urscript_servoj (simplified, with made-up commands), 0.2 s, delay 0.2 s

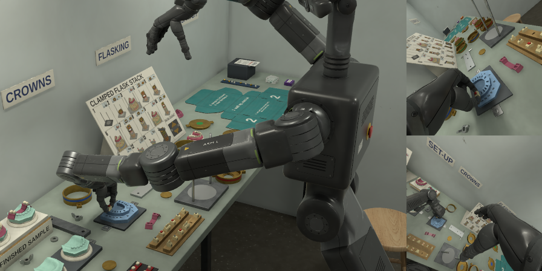R joints 128 4 -83 79 -91 98 -105, 431 74 510, 0 -1 -100, 100 0 0, 96, tips 15 -12 123, 21 106 124, 4 106 125, -13 107 122, -28 104 102. L joints 70 21 -76 26 117 -78 -97, 583 197 47, 0 -6 -100, 4 100 -6, 3, tips 16 -35 124, 16 -60 126, 7 -45 63, -10 -43 56, -22 -41 51. Torso joints 382. Base. Camera -288 1313 944, 40 -81 -43, -90 -44 0
right: servoj([2.2296, 0.0701, -1.4412, 1.3739, -1.5868, 1.7045, -1.8395])
right: rq_move(0)
right: set_thumb([0.015, -0.012, 0.123])
right: set_index([0.021, 0.106, 0.124])
right: set_middle([0.004, 0.106, 0.125])
right: set_ring([-0.013, 0.107, 0.122])
right: set_little([-0.028, 0.104, 0.102])
left: servoj([1.2270, 0.3586, -1.3250, 0.4622, 2.0444, -1.3561, -1.6846])
left: rq_move(248)
left: set_thumb([0.016, -0.035, 0.124])
left: set_index([0.016, -0.060, 0.126])
left: set_middle([0.007, -0.045, 0.063])
left: set_ring([-0.010, -0.043, 0.056])
left: set_little([-0.022, -0.041, 0.051])
set_torso([0.382])
set_base([0.000, 0.000, 0.0000])

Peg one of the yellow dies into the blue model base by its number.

right: servoj([2.2293, 0.0692, -1.4415, 1.3723, -1.5871, 1.7042, -1.8403])
left: servoj([1.2239, 0.3451, -1.3215, 0.4331, 2.0435, -1.3595, -1.7026])
left: rq_move(255)
left: set_thumb([0.017, -0.045, 0.121])
left: set_index([0.017, -0.047, 0.122])
